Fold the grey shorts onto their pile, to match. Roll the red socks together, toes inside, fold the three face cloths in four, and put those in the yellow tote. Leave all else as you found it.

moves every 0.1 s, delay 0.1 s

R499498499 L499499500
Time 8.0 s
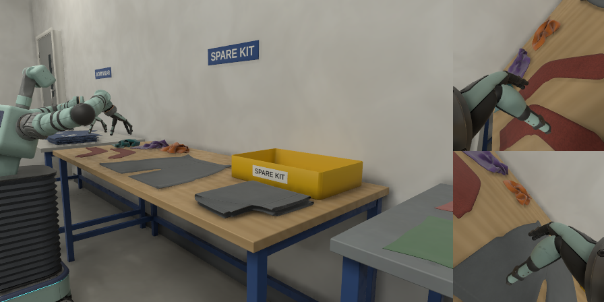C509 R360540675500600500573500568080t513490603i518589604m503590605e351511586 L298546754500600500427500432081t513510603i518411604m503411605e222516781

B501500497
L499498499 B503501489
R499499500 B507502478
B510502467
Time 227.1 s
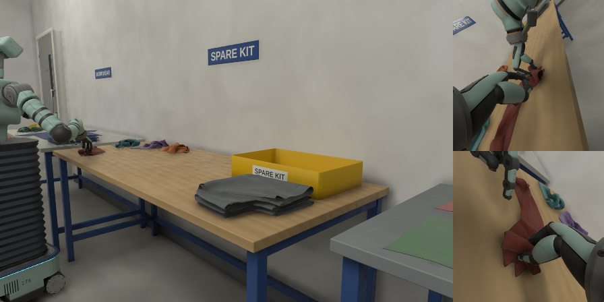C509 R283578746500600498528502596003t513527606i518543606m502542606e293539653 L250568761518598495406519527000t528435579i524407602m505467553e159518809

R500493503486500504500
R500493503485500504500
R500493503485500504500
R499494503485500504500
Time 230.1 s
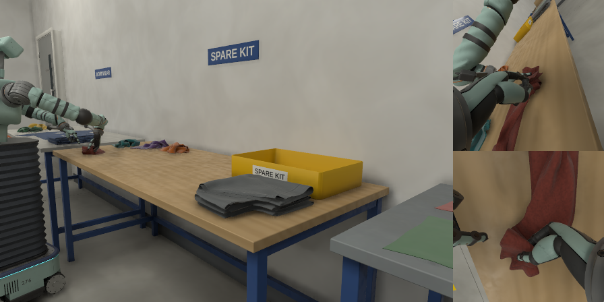C509 R284575753476550417514587548002t513527606i518543606m502541605e298520705 L257567762518598495406519527000t528435579i524407602m505467553e165517809

L512502498
L507509498
L503515498
L501516499
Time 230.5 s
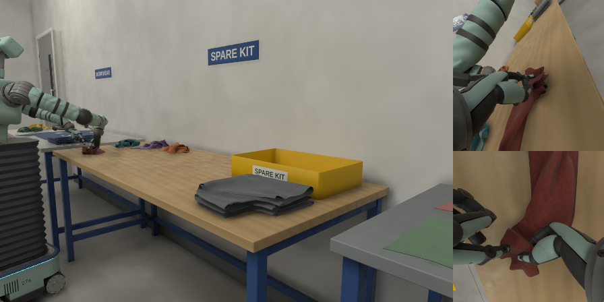C509 R284575753476550417514587548002t513527606i518543606m502541605e298520705 L264569761518598495406519527000t528435579i524407602m505467553e171517806

L499514499
L499512500
L499511500
L499509499
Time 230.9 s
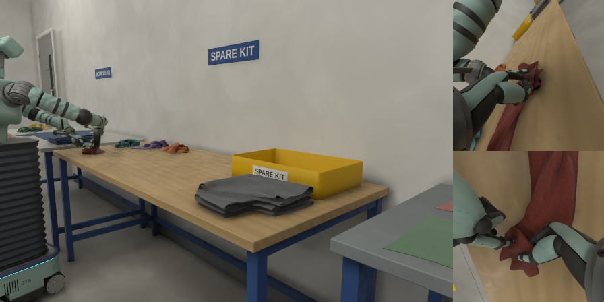C509 R284575753476550417514587548002t514527606i518543606m502541605e298520705 L264576761518598495406519527000t528435579i524407602m505467553e171521804

L499508499
L499506499
L499504499i499501501
hold
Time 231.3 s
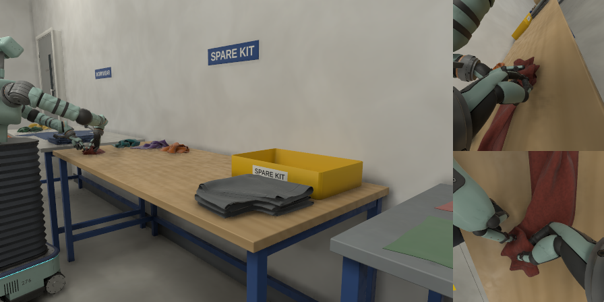C509 R284575753476550417514587548002t514527606i518543606m502541605e298520705 L264580761518598495406519527000t528435579i525407601m505467553e171524803

Li499502501
L499499500
hold
Li500502500
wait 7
Li500500501
hold
hold
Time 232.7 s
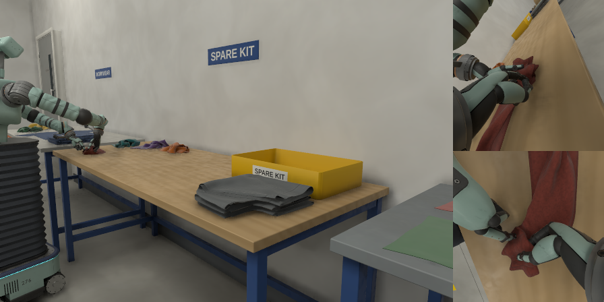C509 R284575753476550417514587548002t514527606i518543606m502541605e298520705 L264580761518598495406519527000t528435579i524408602m505467553e171524802

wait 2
Li500501500
Rt501525490i499486494m502495497
R499497500t500513495i500497498m501504499 L499500499i500501499
R500496500t499500498i501512501m501513500
R500495500t499495499i502512500m500514500 L499500500
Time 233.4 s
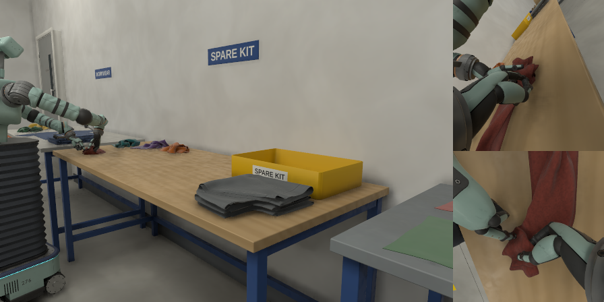C509 R284575753476550417514587548003t514528606i515544606m504542605e298520706 L264580761518598495406519527000t528435579i524408602m505467553e171524802

R500495500t499493500i501511499m500512500 L499500500
R500495500t499494500m500509500 L499500499
R500496500t500498500i501502499 L499500499
R500497500i500499500m500505500 L499500500
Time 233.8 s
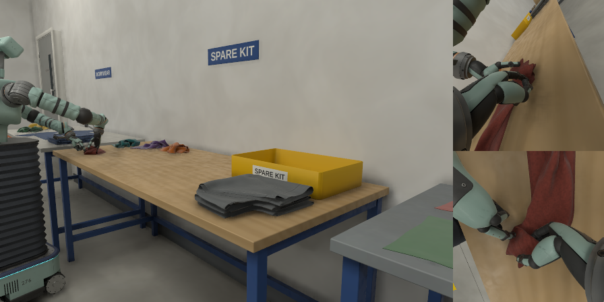C509 R285573753476550417514587548021t513523605i518557605m504556605e298519706 L264581761518598495406519527000t528435579i524408601m505467553e171524802

Rm500503500 Li501500501
Rm500502500
Rm500500501
hold
Rm499499501 Li500502501
hold
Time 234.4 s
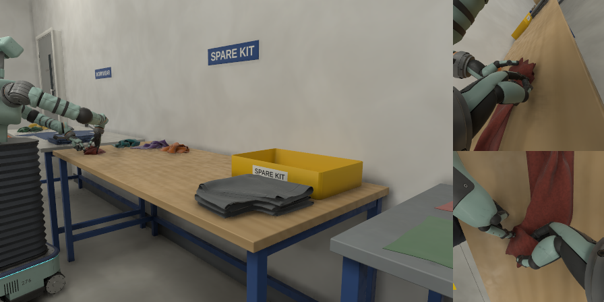C509 R285573753476550417514587548022t513523604i518556605m503558605e298519706 L264581762518598495406519527000t528435579i525407602m505467553e171525802

Li499502501
Rm500499500
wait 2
R500498500501500500500t500499500i500501500
R501496505503500499500t500494500i500506500m501506500 Li500502500
R503494510506500498500t500488500i500512500m500512500
R505491515510500497500t500484500i500516500m500516500
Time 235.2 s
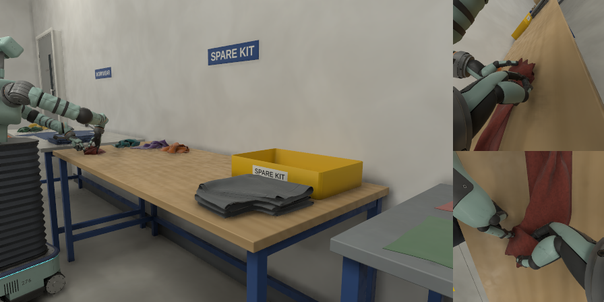C509 R285573754477552418514586550024t513521604i518558605m503557605e298519706 L264581762518598495406519527000t528435579i524408602m505467553e171525802

R506489516514500496500t500484500i500516500m500516500e500505496
R504489510515500496500
R501490502515500495500 Li499501500
R500489499516500495500t500497500
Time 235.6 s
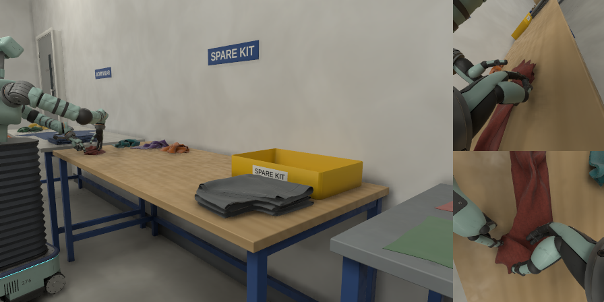C509 R288570761480567429518574564059t513504605i518576606m503576606e299520703 L264581762518598495406519527000t528435579i524408602m505467553e171525802

R500489498516500496500
R500490497516500496500
R499492497516500495500 Li500501501
R499494496516500495500
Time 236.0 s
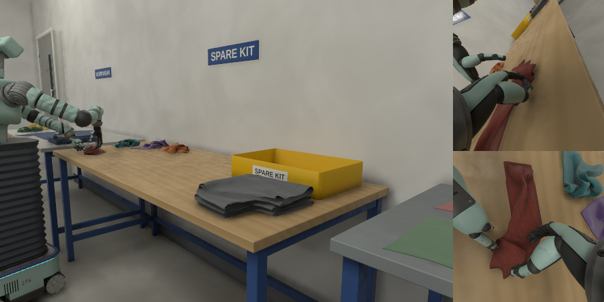C509 R289566761485584447523555581064t513501605i518578606m503577605e303523692 L264581761518598495406519527000t528435579i524408601m505467553e171525802

R499496495515500496500
R498498495515500496500e495516474
R498499494516500495500
R497499492516500495500
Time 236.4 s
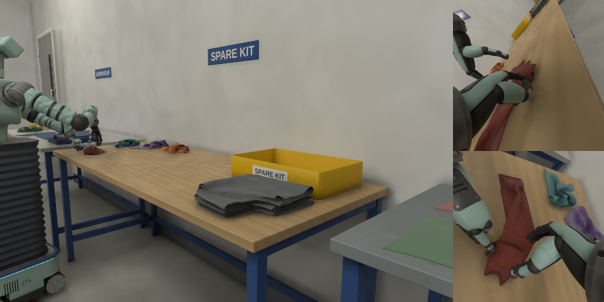C509 R289565760491595469526532591064t513501605i518578606m503578605e302528681 L264581762518598495406519527000t528435579i524408602m505467553e171524802

R496499490516500496500
R496499489516500496500
R496500488516500495500
R495500487516500495500
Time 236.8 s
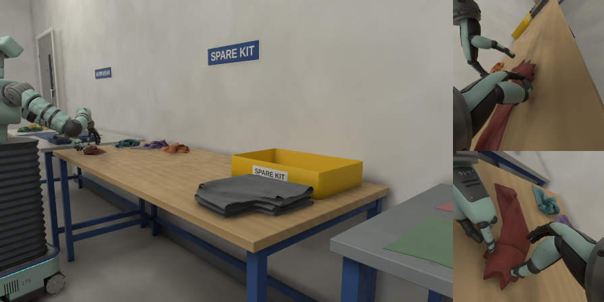C509 R288565757498600493527507596064t513501605i518578606m503578605e299534666 L264581762518598495406519527000t528435579i524408602m505467553e171524802

R495500487515500495500
R495500489512500496500
R496500492509500498500
R497500496505500499500
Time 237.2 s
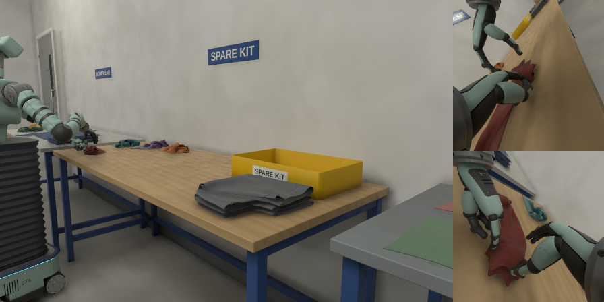C509 R287565752505599515527484595064t513501605i518578606m503578605e293538652 L264581761518598495406519527000t528435579i524408602m505467553e171524802

hold
hold
Li500501500
Li500500501
R498499497502500499500 Li500500501
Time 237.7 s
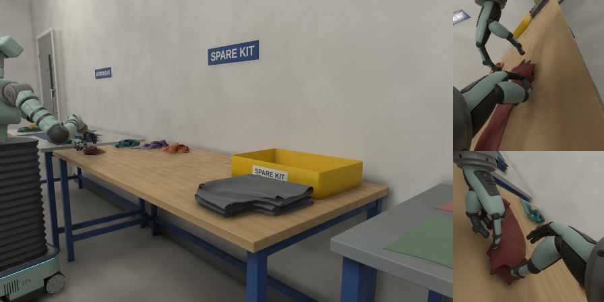C509 R286565752506598520527479594064t513501605i518578606m503578605e292539649 L264581762518598495406519527000t528435579i524408602m505467553e171524802

R497499494505500499500 Li500501500
R496499490509500498500 L499499499i500499499
R495501486512500496500
R496501485514500495500 Li500501500
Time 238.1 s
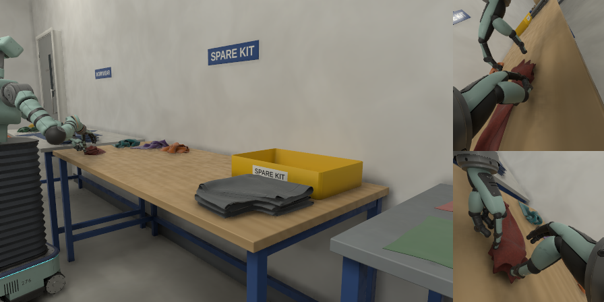C509 R286565750507597525527474593064t513501605i518578606m503578605e288540643 L264581762518598495406519527000t528435579i524407602m505467553e171524802

R496502488515500495500
R497504491515500496500 Li500503500
R497507495515500496500
R498510497516501495500
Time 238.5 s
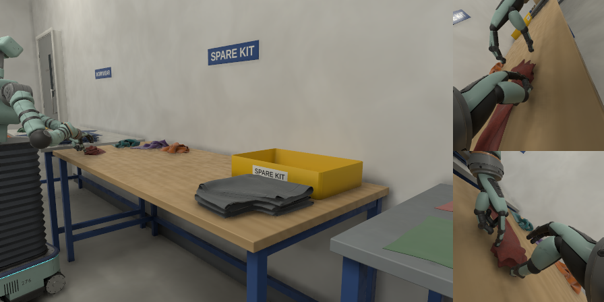C509 R284567745513587547524451584064t513501605i518578606m503578605e277543631 L264581761518598495406519527000t528435579i524407602m505467553e171524802

R499515498516501495500 Li500501501
R499514499512500496500
R498508501506500498500
R500503504502500499500
